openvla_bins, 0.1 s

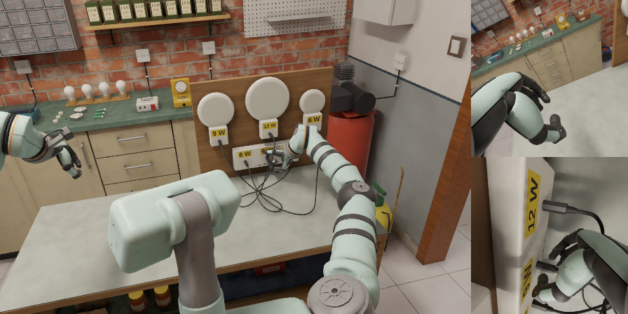R 110 15 1179, -83 1 56, 32 83 46, 16, tips 13 18 91, 14 58 92, 5 36 59. L -365 35 783, 40 71 58, 39 44 -81, 13, tips 14 -22 90, 14 -57 91, 5 -36 62. Base. Camera 677, -6 -87 -50

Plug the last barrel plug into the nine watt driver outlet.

130 128 126 128 128 128 43 128 128 128 128 126 128 128 128 128 128 128 128 128 128 128 40 128 128 128 128 128 128 128 128 128 128 128 128
